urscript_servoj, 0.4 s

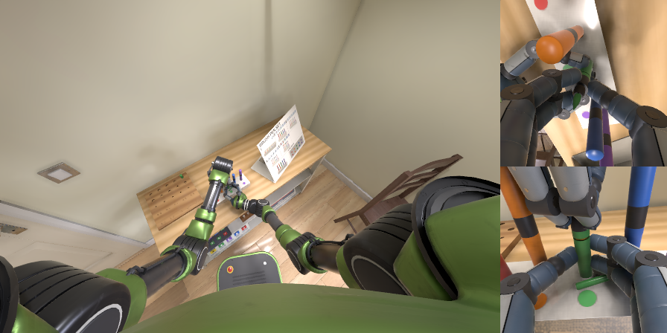R joints -19 3 52 113 -54 -37, 542 49 65, 88 46 -11, 46 -89 0, 8, tips 0 -13 144, 12 12 146, -12 12 146. L joints -23 11 87 -16 -68 -152, 549 50 110, -11 0 -99, 99 7 -11, 4, tips 0 11 144, 12 -11 146, -12 -9 145. Torso joints 747. Base. Camera 102 -11 939, 53 -8 -84, -15 -99 0
servoj([-0.3382, 0.0458, 0.9163, 1.9652, -0.9385, -0.6401]) # right
rq_move(240) # right
set_thumb([0.000, -0.013, 0.144]) # right
set_index([0.012, 0.012, 0.146]) # right
set_middle([-0.012, 0.012, 0.146]) # right
servoj([-0.3941, 0.2003, 1.5144, -0.2769, -1.1868, -2.6475]) # left
rq_move(247) # left
set_thumb([0.000, 0.011, 0.144]) # left
set_index([0.012, -0.011, 0.146]) # left
set_middle([-0.012, -0.009, 0.145]) # left
set_torso([0.747])
set_base([0.000, 0.000, 0.0000])

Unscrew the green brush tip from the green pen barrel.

servoj([-0.3380, 0.0461, 0.9158, 1.9650, -0.9384, -0.6391]) # right
rq_move(255) # right
set_thumb([0.000, 0.010, 0.133]) # right
set_index([0.012, -0.007, 0.137]) # right
set_middle([-0.012, -0.009, 0.135]) # right
servoj([-0.4416, 0.2822, 1.4031, -0.5960, -1.5953, -1.7128]) # left
rq_move(255) # left
set_thumb([0.000, 0.004, 0.142]) # left
set_index([0.012, -0.003, 0.143]) # left
set_middle([-0.012, -0.006, 0.144]) # left
set_base([0.000, 0.000, -0.0003])
